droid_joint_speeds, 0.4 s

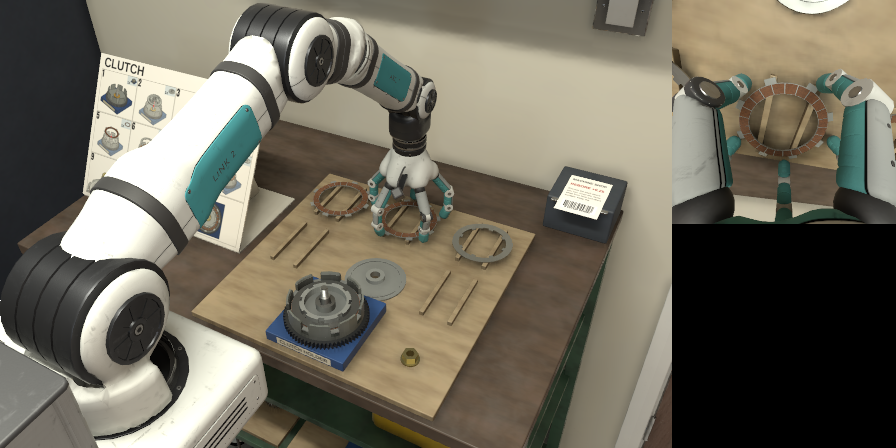R joints 0 66 62 1 51 -51, 741 1 35, 0 1 -100, 63 77 0, 120, tips 0 -68 147, 65 -21 147, 40 55 147, -40 55 147, -65 -21 147. Torso joints 786. Base. Camera -191 -444 845, 65 43 -63, 51 -86 -5

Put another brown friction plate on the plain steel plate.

[0.00, 0.00, 0.00, 0.00, 0.00, 0.00, 0.35, 0.000, 0.030, 0.000, -0.020, 0.006, 0.000, -0.014, -0.017, 0.000, 0.012, -0.018, 0.000, 0.022, 0.006, 0.000, 0.000, 0.000, 0.000, 0.000]
